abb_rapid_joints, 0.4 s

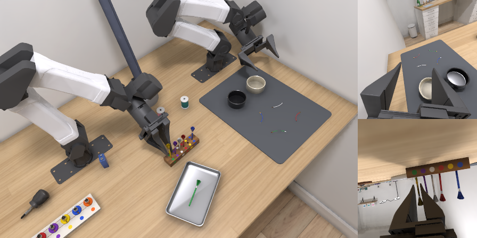R joints 72 -14 150 10 147 50, 256 -95 48, 89 3 -45, -5 100 -2, 14. L joints -67 -54 166 40 25 94, 262 332 130, 91 -18 -37, -33 -85 -40, 75. Camera 630 -301 761, -49 35 -80, 65 75 -8
T_ROB_R: MoveAbsJ [72.4,-13.7,150.3,9.5,147.4,49.8], vmax, fine, tool0;
T_ROB_R: g_MoveTo 14.0;
T_ROB_L: MoveAbsJ [-66.9,-53.6,166.4,39.6,24.8,94.2], vmax, fine, tool0;
T_ROB_L: g_MoveTo 75.0;

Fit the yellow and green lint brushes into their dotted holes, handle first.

T_ROB_R: MoveAbsJ [72.4,-13.8,150.4,9.3,147.4,49.8], vmax, fine, tool0;
T_ROB_R: g_MoveTo 0.0;
